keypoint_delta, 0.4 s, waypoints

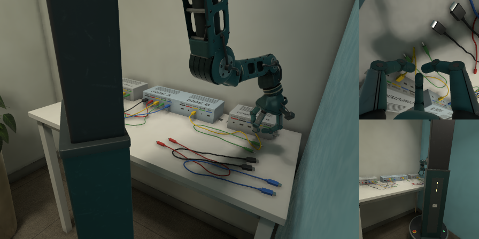R 308 381 736, -18 98 5, -97 -19 18, 15, tips 0 -18 135, 13 7 134, -13 8 134. Base. Camera 454, 2 43 90, 100 -5 0

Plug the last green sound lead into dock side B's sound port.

R395517543525499523512506496t500499501i504502502m496502502 B500500500
